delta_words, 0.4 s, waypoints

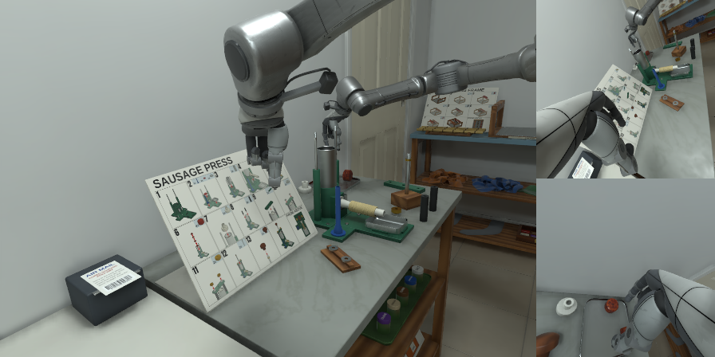R 225 286 1302, 1 100 -1, -30 1 95, 42, tips 12 11 134, 16 91 135, 7 47 81, -11 44 72. L -3 180 561, 0 100 0, 10 0 -99, 20, tips 16 -25 122, 17 -76 123, 7 -47 80, -11 -43 71. Base. Camera 1202, -2 30 96, 100 7 0

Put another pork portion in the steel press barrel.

R left 22 down 112 away 93 tipaway 1 cw 26 open 1t500499500i500500500m500500500r500501500 L right 0 close 1m500500500r500500500 B500500500
